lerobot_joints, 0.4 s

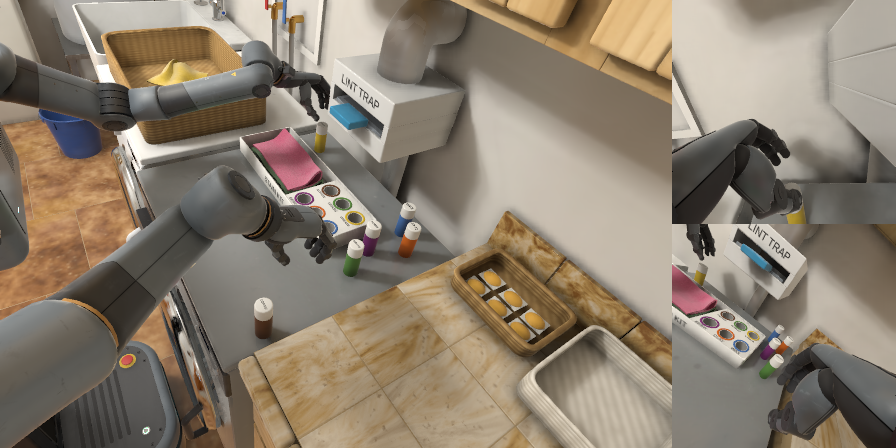R joints 25 107 -38 144 42 -48 79, 499 -264 146, 14 0 -99, 99 1 14, 34, tips 17 21 123, 26 72 125, 6 72 124, -15 72 121. L joints 45 23 -19 73 16 -54 58, 806 181 132, 37 -38 -85, -90 -38 -22, 45, tips 17 -16 123, 26 -77 124, 6 -77 125, -15 -77 121. Torso joints 632. Base. Camera 254 -660 668, 45 57 -69, 85 -52 13
{"right_j1.pos": 24.7, "right_j2.pos": 107.4, "right_j3.pos": -37.9, "right_j4.pos": 144.0, "right_j5.pos": 41.6, "right_j6.pos": -47.8, "right_j7.pos": 78.6, "right_grip.pos": 35, "right_thumb_x.pos": 16.6, "right_thumb_y.pos": 21.5, "right_thumb_z.pos": 123.4, "right_index_x.pos": 25.8, "right_index_y.pos": 71.9, "right_index_z.pos": 124.5, "right_middle_x.pos": 5.6, "right_middle_y.pos": 71.7, "right_middle_z.pos": 124.3, "right_ring_x.pos": -14.8, "right_ring_y.pos": 72.2, "right_ring_z.pos": 121.0, "left_j1.pos": 45.3, "left_j2.pos": 22.8, "left_j3.pos": -19.2, "left_j4.pos": 72.8, "left_j5.pos": 15.9, "left_j6.pos": -54.2, "left_j7.pos": 58.1, "left_grip.pos": 46, "left_thumb_x.pos": 16.8, "left_thumb_y.pos": -16.2, "left_thumb_z.pos": 123.4, "left_index_x.pos": 26.3, "left_index_y.pos": -77.4, "left_index_z.pos": 124.4, "left_middle_x.pos": 5.6, "left_middle_y.pos": -77.1, "left_middle_z.pos": 124.7, "left_ring_x.pos": -15.3, "left_ring_y.pos": -77.3, "left_ring_z.pos": 121.1, "t1.pos": 631.9, "forward.pos": 0.0, "left.pos": 0.0, "turn_left.pos": 0.0}

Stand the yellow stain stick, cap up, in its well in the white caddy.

{"right_j1.pos": 24.8, "right_j2.pos": 107.3, "right_j3.pos": -38.0, "right_j4.pos": 143.9, "right_j5.pos": 41.8, "right_j6.pos": -47.8, "right_j7.pos": 78.6, "right_grip.pos": 35, "right_thumb_x.pos": 16.6, "right_thumb_y.pos": 21.1, "right_thumb_z.pos": 123.7, "right_index_x.pos": 25.6, "right_index_y.pos": 72.4, "right_index_z.pos": 124.6, "right_middle_x.pos": 5.6, "right_middle_y.pos": 72.2, "right_middle_z.pos": 124.6, "right_ring_x.pos": -15.1, "right_ring_y.pos": 71.9, "right_ring_z.pos": 120.7, "left_j1.pos": 44.9, "left_j2.pos": 22.5, "left_j3.pos": -19.5, "left_j4.pos": 71.9, "left_j5.pos": 15.5, "left_j6.pos": -53.1, "left_j7.pos": 58.2, "left_grip.pos": 46, "left_thumb_x.pos": 16.9, "left_thumb_y.pos": -15.7, "left_thumb_z.pos": 123.1, "left_index_x.pos": 25.8, "left_index_y.pos": -77.4, "left_index_z.pos": 124.4, "left_middle_x.pos": 5.6, "left_middle_y.pos": -77.4, "left_middle_z.pos": 124.8, "left_ring_x.pos": -15.1, "left_ring_y.pos": -76.6, "left_ring_z.pos": 121.0, "t1.pos": 631.8, "forward.pos": 0.0, "left.pos": 0.0, "turn_left.pos": 0.0}
